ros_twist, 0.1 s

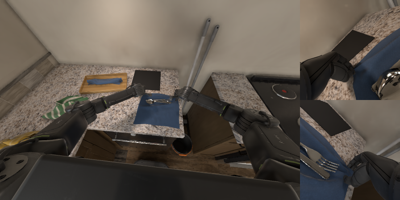R 599 -145 926, 1 0 -100, 100 5 1, 24, tips 13 25 103, 18 60 104, 3 62 104, -11 60 102, -23 62 92. L 618 108 926, 8 0 -100, -100 0 -8, 0, tips 17 -40 102, 18 -50 106, 4 -42 102, -10 -43 102, -23 -44 92. Base. Head 6 54. Camera 126 7 1542, 58 6 -81, 10 -100 0

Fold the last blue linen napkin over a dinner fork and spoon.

right_twist: {linear: {x: 0.000, y: 0.000, z: 0.000}, angular: {x: 0.00, y: 0.00, z: 0.00}}
right_gripper: {position: 0.041}
right_thumb: {thumb_x: -0.004, thumb_y: -0.022, thumb_z: -0.008}
right_index: {index_x: 0.000, index_y: 0.011, index_z: -0.001}
right_middle: {middle_x: 0.000, middle_y: 0.009, middle_z: 0.000}
right_ring: {ring_x: 0.000, ring_y: 0.011, ring_z: 0.000}
right_little: {little_x: 0.010, little_y: 0.010, little_z: 0.002}
left_twist: {linear: {x: 0.000, y: 0.000, z: 0.000}, angular: {x: 0.00, y: 0.00, z: 0.00}}
left_gripper: {position: 0.000}
left_thumb: {thumb_x: 0.000, thumb_y: 0.000, thumb_z: 0.000}
left_index: {index_x: 0.000, index_y: 0.000, index_z: 0.000}
left_middle: {middle_x: 0.000, middle_y: 0.000, middle_z: 0.000}
left_ring: {ring_x: 0.000, ring_y: 0.000, ring_z: 0.000}
left_little: {little_x: 0.000, little_y: 0.000, little_z: 0.000}
cmd_vel: {linear: {x: 0.000, y: 0.000}, angular: {z: 0.00}}
head: {pan: 0.00, tilt: 0.00}
